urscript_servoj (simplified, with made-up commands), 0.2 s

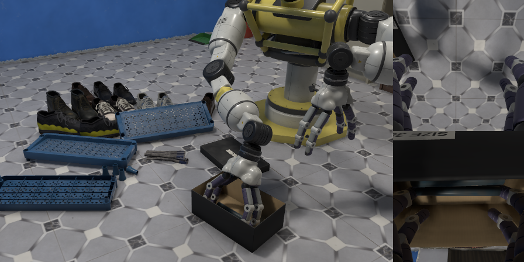R joints 88 -16 -75 43 30 -74 -20, 995 167 42, 45 -6 -89, 14 99 0, 173, tips 29 -101 234, 29 97 234, -29 85 235, -29 -86 235. L joints 105 62 -77 128 87 -96 43, 630 378 286, 0 0 -100, -92 38 0, 202, tips 29 117 235, 29 -117 235, -29 -117 235, -29 117 235. Torso joints 19. Camera 1993 782 1022, -70 -54 -47, -61 79 0
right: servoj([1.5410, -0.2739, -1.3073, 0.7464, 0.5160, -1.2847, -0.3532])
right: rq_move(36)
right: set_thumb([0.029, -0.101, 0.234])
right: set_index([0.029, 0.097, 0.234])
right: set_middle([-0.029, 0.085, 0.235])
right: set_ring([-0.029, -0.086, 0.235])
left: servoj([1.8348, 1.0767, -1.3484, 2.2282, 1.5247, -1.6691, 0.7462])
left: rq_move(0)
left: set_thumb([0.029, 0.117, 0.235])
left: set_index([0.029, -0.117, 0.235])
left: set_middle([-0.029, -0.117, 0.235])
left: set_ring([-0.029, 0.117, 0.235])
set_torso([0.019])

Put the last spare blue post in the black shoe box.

right: servoj([1.5433, -0.2711, -1.3104, 0.7460, 0.5267, -1.2808, -0.3554])
right: set_thumb([0.029, -0.103, 0.234])
right: set_index([0.029, 0.098, 0.234])
right: set_middle([-0.029, 0.090, 0.235])
right: set_ring([-0.029, -0.091, 0.235])
